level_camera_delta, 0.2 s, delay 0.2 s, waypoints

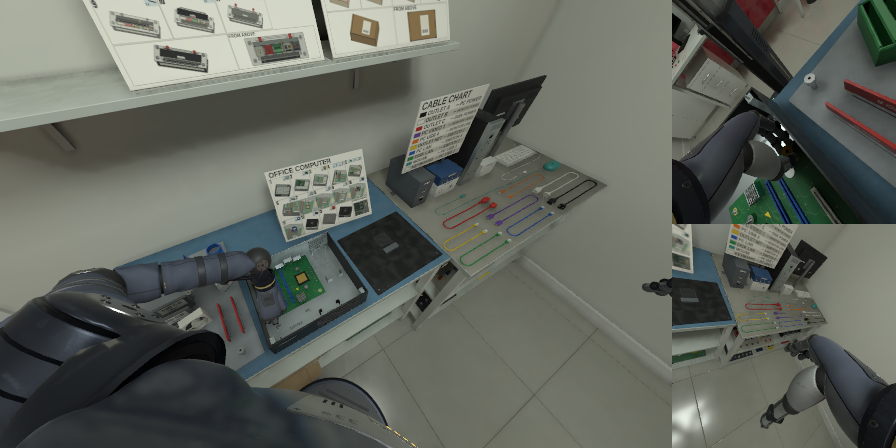R 513 354 106, 0 100 0, 37 0 93, 96, tips 15 -12 123, 21 106 124, 4 106 125, -13 107 122, -28 104 102. L -210 746 259, -5 98 20, -28 -21 94, 9, tips 23 -36 124, 24 -63 126, 5 -57 124, -10 -41 58, -21 -41 52. Base. Camera 787, 0 76 65, 100 0 0

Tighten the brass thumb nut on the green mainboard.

R500500499 L499500498500499501492t500500500i500500500m500500500r500500500l500500500 B500500500
